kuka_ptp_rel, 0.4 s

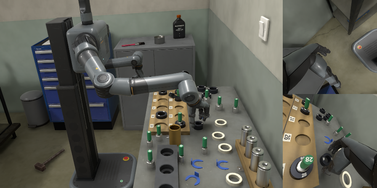R joints 31 60 -23 75 92 -67 -50, 620 -402 888, 0 -1 -100, 62 78 0, 61, tips 17 8 124, 27 86 125, 6 85 125, -13 41 66. L joints -32 18 -8 132 8 -100 8, 239 316 776, -62 9 -78, -78 -5 62, 96, tips 17 13 122, 29 -106 123, 6 -107 125, -18 -107 121. Torso joints 673. Base. Camera 492 -1485 1543, -10 90 -42, 99 8 -8

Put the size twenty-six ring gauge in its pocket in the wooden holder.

R: PTP_REL {A1 -0.14, A2 -1.09, A3 -0.42, A4 -1.33, A5 -0.42, A6 0.76, A7 -1.12}
R: GRIP(48.6)
R: SET_thumb({thumb_x -0.6, thumb_y 5.3, thumb_z 0.0})
R: SET_index({index_x -0.4, index_y -5.0, index_z 0.0})
R: SET_middle({middle_x 0.0, middle_y -7.0, middle_z 0.1})
